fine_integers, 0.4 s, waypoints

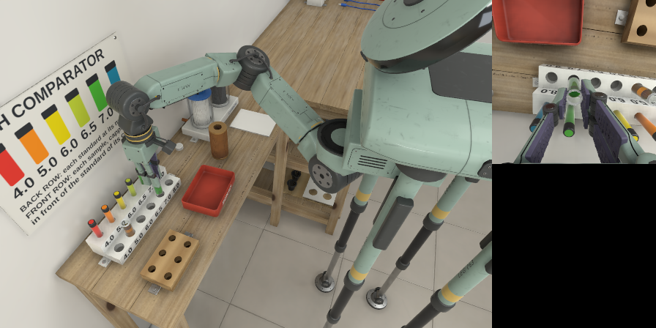R 691 133 105, -1 0 -100, 0 100 0, 20. Base. Camera 289 616 767, 19 -65 -73, -96 -27 -1
69094,13325,10514,-61,-31331,-13,1997,0,0,0

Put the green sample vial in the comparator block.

69072,13200,10339,-69,-31338,-6,7,0,-2,0
